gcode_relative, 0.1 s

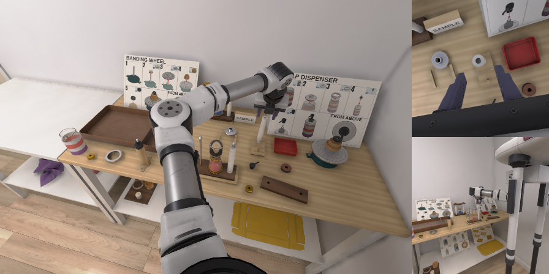R 910 -77 186, 37 -3 -93, -7 -100 0, 48. Base. Head 13 44. Camera 250 19 661, 70 17 -69, 23 -97 0

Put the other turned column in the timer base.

G91 G1 X3.2 Y-0.4 Z-3.5 A0.0 B0.0 C0.0 S48.5
